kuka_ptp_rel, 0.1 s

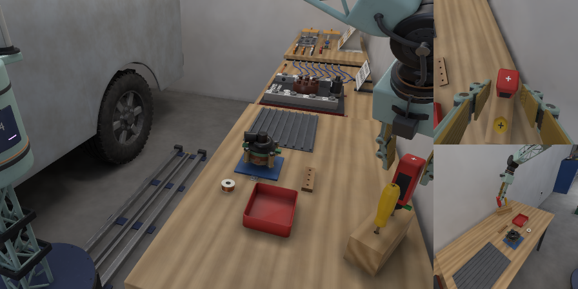R joints 3 72 42 33 58 -82, 1184 95 221, 22 46 -86, 89 -45 -1, 62. Torso joints 333. Base. Camera 985 -551 568, -28 83 -49, 94 33 2

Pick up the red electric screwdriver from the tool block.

PTP_REL {A1 -0.37, A2 1.23, A3 -1.41, A4 -0.10, A5 -0.05, A6 0.45}
